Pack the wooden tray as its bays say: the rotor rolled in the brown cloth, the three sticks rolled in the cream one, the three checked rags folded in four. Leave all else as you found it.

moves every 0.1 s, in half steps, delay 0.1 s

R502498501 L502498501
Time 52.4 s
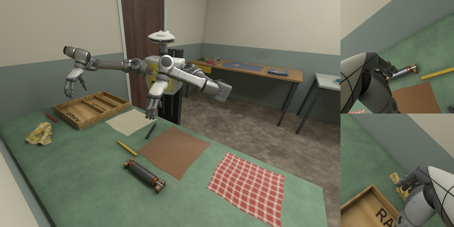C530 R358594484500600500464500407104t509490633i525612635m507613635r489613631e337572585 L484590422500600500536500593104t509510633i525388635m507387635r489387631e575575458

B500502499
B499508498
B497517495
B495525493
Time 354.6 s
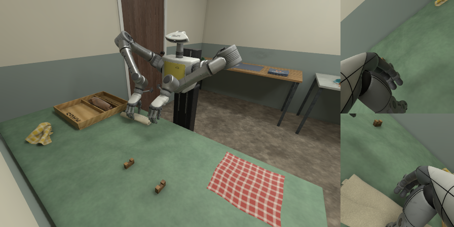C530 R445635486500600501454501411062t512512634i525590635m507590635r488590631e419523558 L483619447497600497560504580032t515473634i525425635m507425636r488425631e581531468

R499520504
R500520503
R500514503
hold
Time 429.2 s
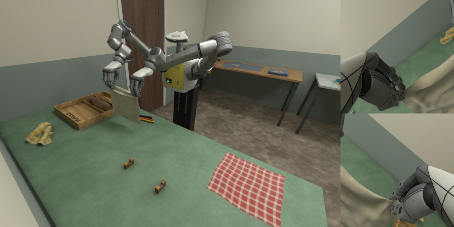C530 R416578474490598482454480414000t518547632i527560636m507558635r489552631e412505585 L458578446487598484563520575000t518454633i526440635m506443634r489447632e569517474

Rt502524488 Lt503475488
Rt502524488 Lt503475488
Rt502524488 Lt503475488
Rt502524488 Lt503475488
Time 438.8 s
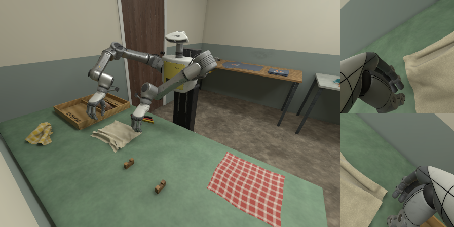C530 R394622461497600494455493411037t514525635i525577635m506577635r488578631e400540567 L460629439497600497535504594007t517459632i525437634m507434635r489436632e550538464

R499486557t500497500i500503500m500503500r500503500 L562500573504482495500i500502500m500502500e515486504
R498488554t500499500i500501500m500501500r501500500 L556500571504482495500t501492497i499506498m500503498e508488503
R498486554t500498500i500502500m500502500r500502500 L549504573502482497500t500499500i500501500m500502500e502492501
R498484554i500501500m500501500r500501500 L546510578504484498500t500496499i500502500m500501500e490496503
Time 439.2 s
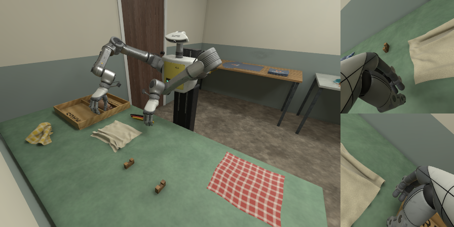C530 R393620473497600495454494411041t514522635i525580635m506580636r489580631e397532576 L473629455499600498522503597005t517459634i525439635m507438635r489438632e555535465

R498484554t500498500 L542518583502484497500t500492498i499504499m500502500e476502502
R497484553 L536522581502484497500t500502501i500499500m500500501e464508500
R497486540m500501500r500501500 L527526564501484498500m500500501e460514499
R498492526 L517526543501486498500m500499500
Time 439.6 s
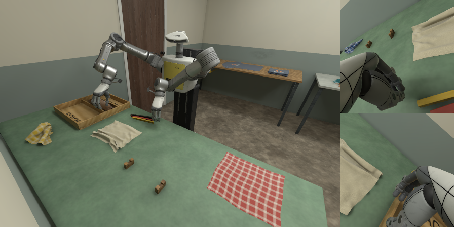C530 R392617484497600495454494411044t514521634i525581635m506581636r489581631e395527586 L481633472499600499510501599000t518455633i524441635m507440635r489439632e552535465

R500496513 L509526522502490497500
L504524508
L503522502
L502520501
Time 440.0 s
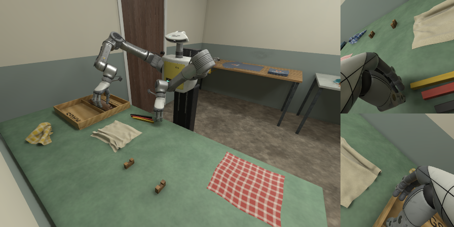C530 R392616487497600495454494411044t514520634i525581635m506582636r489582631e394526589 L484638477500600500503500600005t517460634i525439635m507439635r489439632e547538464

hold
L502502501
hold
hold
hold
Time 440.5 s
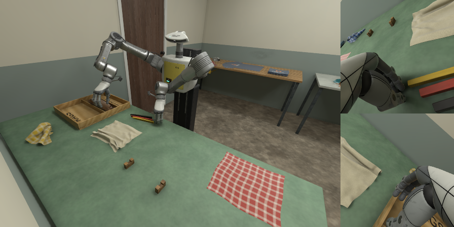C530 R392616487497600495454495411044t514520634i525581635m506582636r489582631e394526589 L484641477500600500503500600005t517460634i525439635m507439635r489439632e546540464

hold
R502500501 L500500500
hold
hold
R502498501
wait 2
L495498504
L491498505
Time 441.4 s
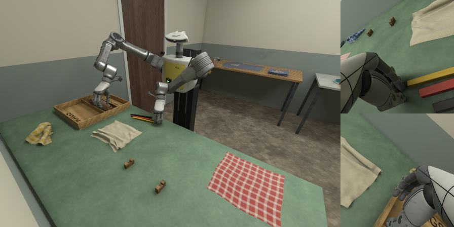C530 R392616487497600495454495411044t514520634i525581635m506582636r489582631e394526589 L483641477500600500503500600005t517460634i525439635m507439635r489439632e546541464

L487498507
L487498507
L487498507
L488498506
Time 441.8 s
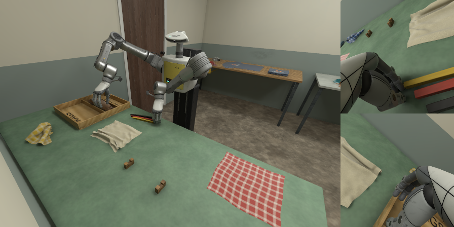C530 R392616487497600495454495411044t514520634i525581635m506582636r489582631e394526589 L481641478501600500503500600005t517460634i525439635m507439635r489439632e543541464

L488498506
L488498506
L487498507
L487498507e484498505
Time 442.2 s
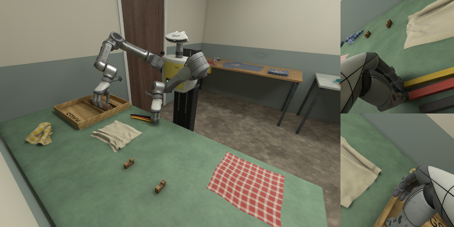C530 R392616487497600495454495411044t514520634i525581635m506582636r489582631e394526589 L478641479501600500503500600005t517460634i525439635m507439635r489439632e540541465

L488498506e484498505
L488500506e485500503
L488500506
L488498506
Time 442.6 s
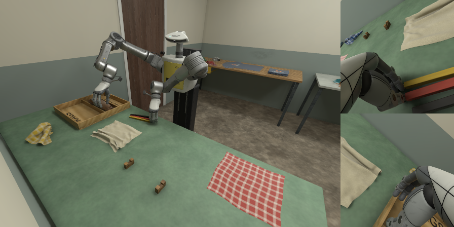C530 R392616487497600495454495411044t514520634i525581635m506582636r489582631e394526589 L475641480501600500503500600005t517460634i525439635m507439635r489439632e537541466

L494498505
hold
hold
L506480499t500502500i500499500m500498500r500498500
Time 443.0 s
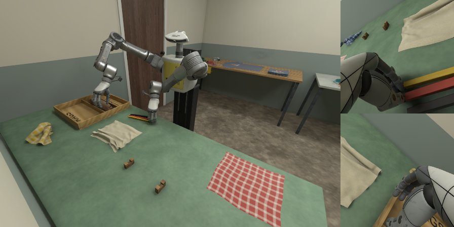C530 R392616487497600495454495411044t514520634i525581635m506582636r489582631e394526589 L473641481501600500503500600005t517460634i525439635m507439635r489439632e535541467

L508464499
L504468501499504502500t499505500i500495500m500495500r500495500
L499482502499506502500t500502500i500498500m500499500r500499500
L489492504500508500500t499504500i500496500m500497500r500496500
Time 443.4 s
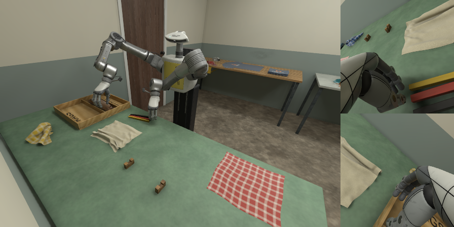C530 R392616487497600495454495411044t514520634i525581635m506582636r489582631e394526589 L474636481500600499504501600010t516462634i525437635m507436635r489436632e538537467

L478496509500510500500t500501500i500499500m500499500r500499500
L467498513500512500500t499504500i500495500m500495500r500495500
L463496515500510500500t500501500i500499500m500499500r500499500e469500511
L459496517500510500500t499504499i500496500m500496500r500496500e465498513
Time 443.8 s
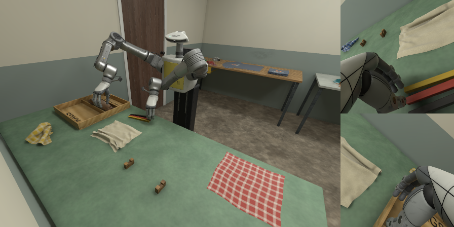C530 R392616487497600495454495411044t514520634i525581635m506582636r489582631e394526589 L469635482500600499511501599016t516465635i525433635m507433635r489433632e536537468

L457496520499512502500t500502500i500499500m500499500r500499500
L457498520499512502500t499505500i500496500m500496500r500496500
L461498518499510502500t500502500i500498500m500498500r500498500
L467498520500512500500t499504500i500495500m500495500r500495500
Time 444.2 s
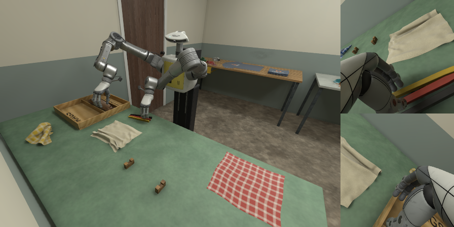C530 R392616487497600495454495411044t514520634i525581635m506582636r489582631e394526589 L460635486500600499519501598023t515469634i525430635m507430635r489429632e528537470

L471498518500512500500t500501500i500498500m500498500r500499500
L477506517499512502500t499504500i500496500m500496500r500496500
L485514513500512503500t499507500i500494500m500494500r500494500
L494514508t498510500i500491500m500491500r500490500e492512501
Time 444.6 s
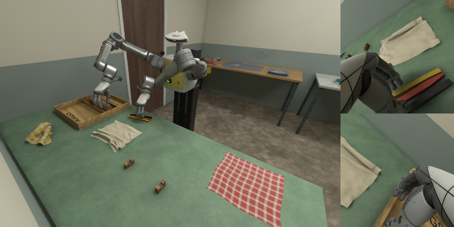C530 R392616487497600495454495411044t514520634i525581635m506582636r489582631e394526589 L453635489500600498528501596031t515472634i525426635m507426635r489425632e523538472

L500512503500502500500t498510500i500490500m500490500r500490500
L502510501t498510500i500489500m500489500r500489499
L502508501t498510499i500490500m500490500r500490500
L502508501
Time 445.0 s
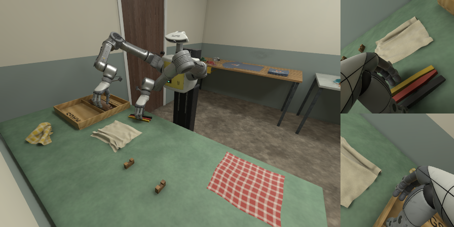C530 R392616487497600495454495411044t514520634i525581635m506582636r489582631e394526589 L452639490500600499531501595056t513485634i525413635m507413635r489413632e522540472

L502508501r500497500
L504508501t500501500
L504506501
L502504501
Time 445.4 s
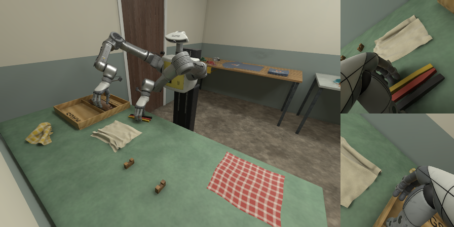C530 R392616487497600495454495411044t514520634i525581635m506582636r489582631e394526589 L452641490500600499531501595069t512491633i525407635m507407635r489406631e521542472

hold
hold
hold
Lt501495500i500504500m500503500r500503500
Lt501494500i500506500m500505500r500505500
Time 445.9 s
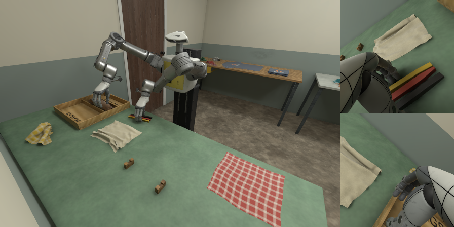C530 R392616487497600495454495411044t514520634i525581635m506582636r489582631e394526589 L452641490500600499531501595068t512491634i525407635m507407635r489406631e521543472

Lt501494500i500506500m500505500r500505500
Lt501495500i500505500m500505500r500505500
Li500505500m500505500r500505500
Lt501496500i500505500m500505500r500505500
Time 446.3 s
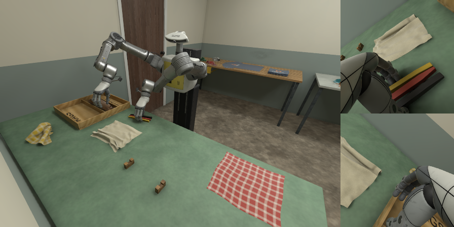C530 R392616487497600495454495411044t514520634i525581635m506582636r489582631e394526589 L452641490500600499531501595054t513484634i525415635m507413635r489413631e521543472

Li500505500m500505500r500505500
Lt501497500i500505500m500505500r500505500
Lt500497500i500504500m500505500r500505500
Lt500497500i500504500m500505500r500505500
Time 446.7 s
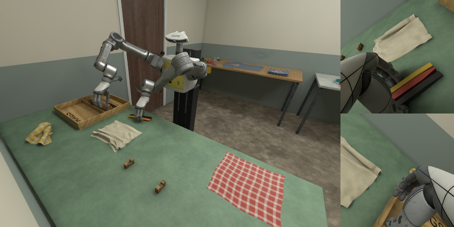C530 R392616487497600495454495411044t514520634i525581635m506582636r489582631e394526589 L452641490500600499531501595044t514480634i525421635m507420635r489419631e521543472

Lt501496500i500504500m500505500r500505500
Li500504500m500505500r500505500
Lt501496500i500504500m500505500r500505500
Lt500501500i499500500m500501500r500505500
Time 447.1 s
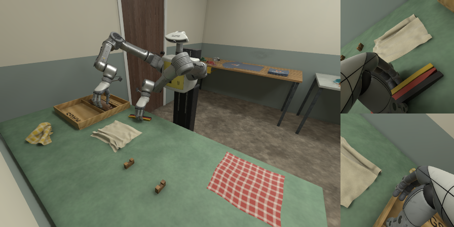C530 R392616487497600495454495411044t514520634i525581635m506582636r489582631e394526589 L452641490500600499531501595036t514478634i525425635m507426635r489426631e521543472

Lt500495499i500502499
Lt501487498i500505499m500502499
Lt502480496i499509498m500505498r500503499
Lt501481496i499510498
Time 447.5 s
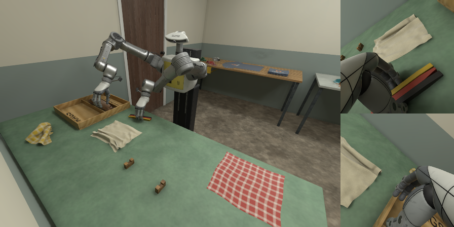C530 R392616487497600495454495411044t514520634i525581635m506582636r489582631e394526589 L452641490500600499531501595034t514477634i525426635m507426635r489428632e521543472

Lt501480495i499511497m500507498r500504499
Lt501480495
Lt501480495
Lt501480495
Lt501480495
Lt501480495
Lt501480495
Lt501480495
Lt501480495
Lt501480495
Lt501480495
Lt501480495
Lt501480495
Lt501480495
Lt501480495
Lt501480495
Lt501480495m499506498
Lt501480495
Lt501480495
Lt501480495
Lt501480495
Lt501480495
Lt501480495
Lt501480495
Lt501480495
Lt501480495
Lt501480495
Lt501480495
Lt501480495
Lt501480495
Lt501480495
Lt501480495
Lt501480495
Lt501480495
Lt501480495
Lt501480495
Lt501480495
Lt500480495
Lt500480496
Lt500480496
Lt500480495
Lt500480495m500505499
Lt500480495
Lt500480495
Lt500480495
Lt500480495r500504498
Lt500480495
Lt500480495r500504499
Lt500480495r500503499
Lt500480495
Lt500480495
Lt500480495
Lt500480495
Lt500480495
Lt500480495
Lt500480495
Lt500480495
Lt500480495
Lt500480495
Lt500480495m500506498
Lt500480495
Lt500480495
Lt500480495
Lt500480495
Lt499480495r500503499
Lt499480495
Lt499480495
Lt499480495
Lt499480495
Lt499480495
Lt499480495
Lt499480495
Lt499480495
Lt499480495
Lt499480495
Lt499480495
Lt499480495
Lt499480495
Lt499480495
Lt499480495
Lt499480495
Lt499480495
Lt499480495
Lt499480495
Lt499480495
Lt499480495
Lt499480495
Lt499480495
Lt499480495
Lt499480495
Lt499480495
Lt499480495r500502499
Lt499480495
Lt499480495
Lt499480495
Lt499480495
Lt499480495r500502500
Lt498480495
Lt498480495
Lt498480495r500503499
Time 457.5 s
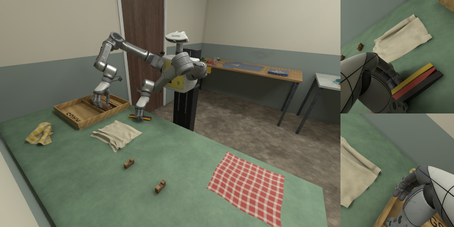C530 R392616487497600495454495411044t514520634i525581635m506582636r489582631e394526589 L452641490500600499531501595033t514476634i525427635m507427635r489428631e521543472

Lt498480495
Lt498480495
Lt498480494
Lt498479494
Lt498480495
Lt498480495
Lt498480495
Lt498480495
L502494501t498480495i498511498
L502490501t498480495
L503486500t498480495
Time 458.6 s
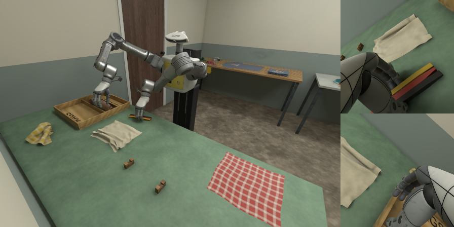C530 R392616487497600495454495411044t514520634i525581635m506582636r489582631e394526589 L452641490500600499531501595033t514476634i524427635m507427635r489428631e521542472

L503486500t498480495r500502500
L499484494500502500500t498480495
L494484488500504500500t498480495
L485484473500504500500t498480495r500503499
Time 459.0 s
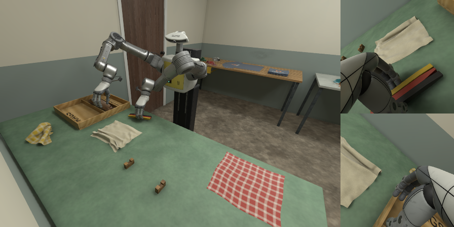C530 R392616487497600495454495411044t514520634i525581635m506582636r489582631e394526589 L452639490500600499531501595033t514476634i524426636m506427636r489428631e522541472

L478486460500504500500t498480495e511496496
L477490454500506500500t498480495e512498494
L479494456499508502500t498480495e510504493
L477498454499508502500t497480495e509510492
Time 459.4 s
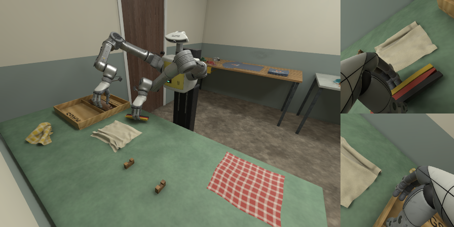C530 R392616487497600495454495411044t514520634i525581635m506582636r489582631e394526589 L447636482500600499535501594033t514476634i524427636m506427636r489428631e524539471

L477498452500508503500t497480495i500511497e509512492
L477498452500508503500t497480495
L476498449499508502500t497480495
L475498450499508502500t497480495i499511497
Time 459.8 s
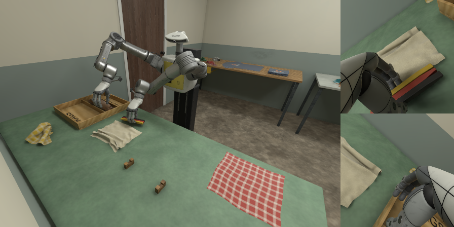C530 R392616487497600495454495411044t514520634i525581635m506582636r489582631e394526589 L442636472500600499540501591033t514476634i524427636m506427636r489428631e526541470

L475496450499508502500t497480495
L475496450499508502500t497480495e497510498
L477496452500508500500t497480495e493510500
L477496454500508500500t497480495e493514500
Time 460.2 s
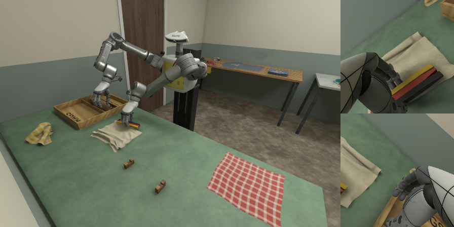C530 R392616487497600495454495411044t514520634i525581635m506582636r489582631e394526589 L436636461500600499546501589033t514476634i524427636m506427636r489428631e527543469

L480498457499508502500t497480495e494516498
L481498460499508502500t497480495e493514500
L484498465499508502500t497480495e493512500
L486498472499508502500t497480495r501502500
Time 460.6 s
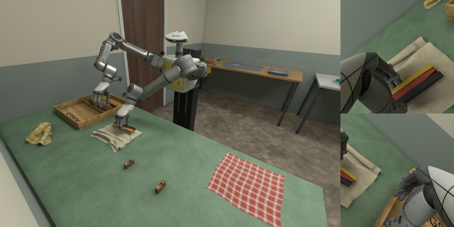C530 R392616487497600495454495411044t514520634i525581635m506582636r489582631e394526589 L431636451500600499551501586033t514476634i524427636m506427636r489428631e525545469

L488496476499508502500t497480495
L491498483499506502500t497480495
L493500490500506503500t497480495r500503499
L496502492t497480495
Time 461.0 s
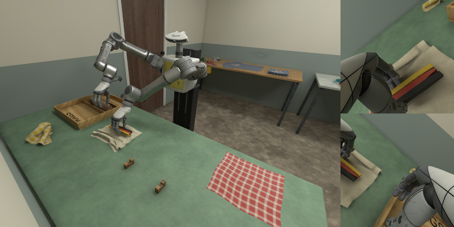C530 R392616487497600495454495411044t514520634i525581635m506582636r489582631e394526589 L428637446500600499556501583033t514476634i524427636m507427636r490428632e525547469

L498504493t497480495m500505498
L498508496t497480495
L497512498t497480495
L498514499t497480495
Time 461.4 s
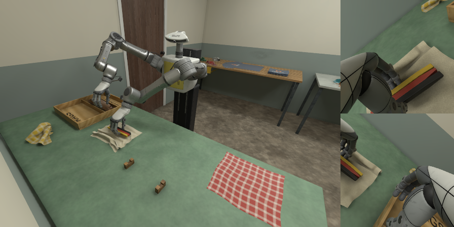C530 R392616487497600495454495411044t514520634i525581635m506582636r489582631e394526589 L427638444499600499557501582033t514476634i524427636m507427635r489428631e524549468

L501512498t497480495
L503506500t497480495
Lt502479495i499512497m500507498r499503499
Lt502479495
